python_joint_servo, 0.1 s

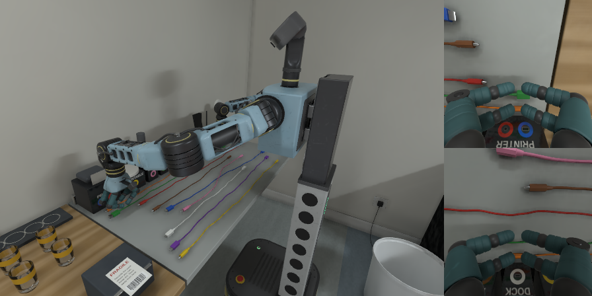R joints 73 46 -89 104 76 -82 -32, 452 -171 42, 0 1 -100, 0 100 1, 8, tips 19 -12 109, 19 12 109, -19 12 109, -19 -12 109. L joints 56 76 -67 82 83 -79 -84, 453 497 43, 0 1 -100, 0 100 1, 8, tips 19 12 109, 19 -12 109, -19 -12 109, -19 12 109. Torso joints 662. Base. Camera -189 884 566, 47 -79 -40, -85 -52 2
right.servo_j([1.276, 0.810, -1.545, 1.815, 1.331, -1.433, -0.553])
right.gripper.move(0.008)
right.move_thumb(0.019, -0.012, 0.109)
right.move_index(0.019, 0.012, 0.109)
right.move_middle(-0.019, 0.012, 0.109)
right.move_ring(-0.019, -0.012, 0.109)
left.servo_j([0.980, 1.319, -1.177, 1.432, 1.448, -1.375, -1.473])
left.gripper.move(0.008)
left.move_thumb(0.019, 0.012, 0.109)
left.move_index(0.019, -0.012, 0.109)
left.move_middle(-0.019, -0.012, 0.109)
left.move_ring(-0.019, 0.012, 0.109)
torso.move(0.662)
base.move(0.000, 0.000, 0.000)

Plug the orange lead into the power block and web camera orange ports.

right.servo_j([1.262, 0.718, -1.547, 1.637, 1.317, -1.398, -0.635])
left.servo_j([1.011, 1.160, -1.178, 1.241, 1.399, -1.385, -1.516])
